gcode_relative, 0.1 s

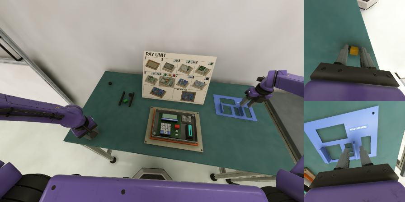R 545 -550 63, 0 0 -100, -15 -99 0, 33. L 331 337 23, 0 0 -100, -75 67 0, 38. Base. Camera 124 4 634, 59 3 -81, 5 -100 0

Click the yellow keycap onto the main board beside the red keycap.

T2 G91 G1 X0.4 Y0.0 Z-0.4
